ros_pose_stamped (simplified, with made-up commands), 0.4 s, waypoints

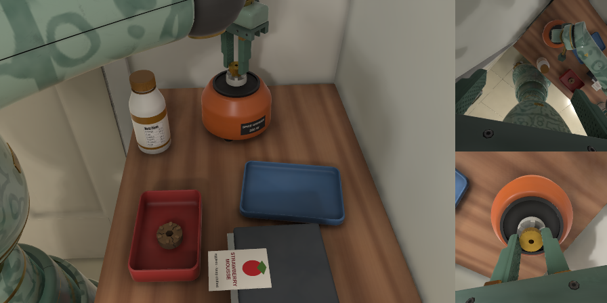R 564 2 944, 0 -1 -100, -24 97 -1, 27. L 484 134 1420, 7 0 -100, 0 -100 0, 110. Camera 205 -538 1339, 38 61 -69, 84 -54 -1
right_pose: {position: {x: 0.5642, y: 0.0024, z: 0.9440}, orientation: {x: 0.120, y: -0.993, z: 0.007, w: 0.003}}
right_gripper: {position: 0.0274}
left_pose: {position: {x: 0.4836, y: 0.1343, z: 1.4204}, orientation: {x: 0.999, y: 0.000, z: 0.035, w: 0.001}}
left_gripper: {position: 0.1100}

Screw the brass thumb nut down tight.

right_pose: {position: {x: 0.5646, y: 0.0025, z: 0.9433}, orientation: {x: -0.277, y: -0.961, z: 0.005, w: 0.000}}
right_gripper: {position: 0.0238}
left_pose: {position: {x: 0.4839, y: 0.1344, z: 1.4202}, orientation: {x: 0.999, y: 0.000, z: 0.035, w: 0.001}}
